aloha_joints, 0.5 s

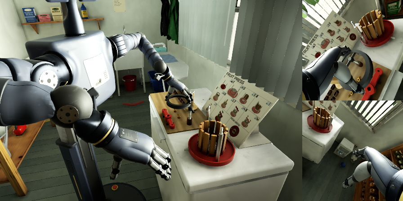R joints -2 109 -3 128 97 -38 10, 431 -310 326, 0 0 -100, 87 50 0, 96, tips 15 -12 123, 21 106 124, 4 106 125, -13 107 122, -28 104 102. L joints 104 96 -136 139 27 -49 67, 374 337 171, 4 0 -100, -100 1 -4, 96, tips 15 25 117, 22 -115 118, 4 -117 119, -13 -114 118, -28 -109 99. Torso joints 840. Base. Camera 579 -576 667, -33 82 -46, 93 35 -5
[1.820, 1.679, -2.369, 2.421, 0.463, -0.848, 1.163, 1.00, 0.015, 0.025, 0.117, 0.022, -0.115, 0.118, 0.004, -0.117, 0.119, -0.013, -0.114, 0.118, -0.028, -0.109, 0.099, -0.032, 1.910, -0.045, 2.233, 1.691, -0.669, 0.173, 1.00, 0.015, -0.012, 0.123, 0.021, 0.106, 0.124, 0.004, 0.106, 0.125, -0.013, 0.107, 0.122, -0.028, 0.104, 0.102, 0.840, 0.000, 0.000, 0.000]

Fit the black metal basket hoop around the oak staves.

[1.652, 1.089, -2.083, 2.370, 0.548, -1.245, 1.703, 1.00, 0.010, 0.002, 0.123, 0.020, -0.093, 0.124, 0.005, -0.103, 0.122, -0.011, -0.104, 0.121, -0.028, -0.109, 0.100, -0.026, 1.902, -0.045, 2.234, 1.688, -0.677, 0.173, 1.00, 0.015, -0.012, 0.123, 0.021, 0.106, 0.124, 0.004, 0.106, 0.125, -0.013, 0.107, 0.122, -0.028, 0.104, 0.102, 0.840, 0.000, 0.000, 0.000]
